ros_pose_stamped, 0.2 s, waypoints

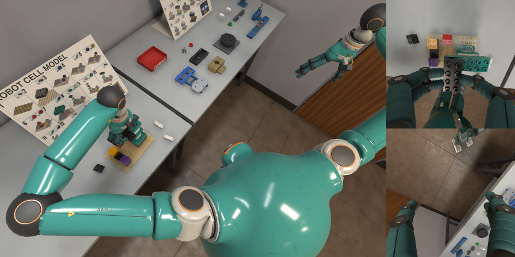R 333 -383 344, 1 0 -100, 40 92 0, 126, tips 0 -75 146, 12 74 147, -12 74 147. L 370 353 166, 0 0 -100, 63 -78 -1, 25, tips 0 23 131, 12 -18 130, -12 -18 130. Base. Camera 26 295 875, 38 -24 -89, -32 -94 12
right_pose: {position: {x: 0.3335, y: -0.3830, z: 0.3439}, orientation: {x: 0.206, y: 0.979, z: 0.001, w: 0.004}}
right_gripper: {position: 0.1261}
right_thumb: {thumb_x: 0.0000, thumb_y: -0.0749, thumb_z: 0.1456}
right_index: {index_x: 0.0115, index_y: 0.0736, index_z: 0.1467}
right_middle: {middle_x: -0.0115, middle_y: 0.0736, middle_z: 0.1467}
left_pose: {position: {x: 0.3697, y: 0.3534, z: 0.1661}, orientation: {x: -0.944, y: -0.331, z: 0.002, w: 0.003}}
left_gripper: {position: 0.0246}
left_thumb: {thumb_x: 0.0000, thumb_y: 0.0234, thumb_z: 0.1306}
left_index: {index_x: 0.0115, index_y: -0.0182, index_z: 0.1302}
left_middle: {middle_x: -0.0115, middle_y: -0.0182, middle_z: 0.1302}
base: {forward: 0.0000, left: 0.0000, turn_left: 0.000}

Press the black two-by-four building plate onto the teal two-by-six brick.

left_pose: {position: {x: 0.3734, y: 0.3578, z: 0.1621}, orientation: {x: -0.943, y: -0.331, z: -0.001, w: -0.013}}
left_gripper: {position: 0.0101}
left_thumb: {thumb_x: 0.0000, thumb_y: 0.0025, thumb_z: 0.1165}
left_index: {index_x: 0.0115, index_y: -0.0032, index_z: 0.1222}
left_middle: {middle_x: -0.0115, middle_y: -0.0022, middle_z: 0.1218}
base: {forward: -0.0001, left: 0.0001, turn_left: 0.000}
